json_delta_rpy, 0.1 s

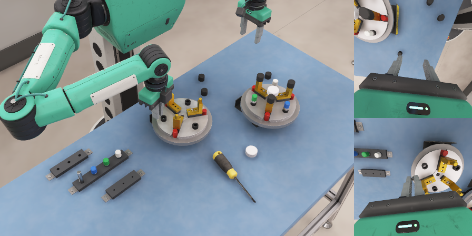R 430 -211 149, 0 0 -100, -24 97 0, 8. L 394 238 198, 0 0 -100, -100 0 0, 56. Base. Camera 1135 -741 1116, -50 43 -75, 66 75 0

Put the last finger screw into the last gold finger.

{"right": {"position": {"x": -5.8, "y": 22.5, "z": 6.3}, "rotation": {"roll": 0.0, "pitch": 0.2, "yaw": -2.9}, "grip": 0.00}, "left": {"position": {"x": 0.0, "y": 0.4, "z": -0.1}}}
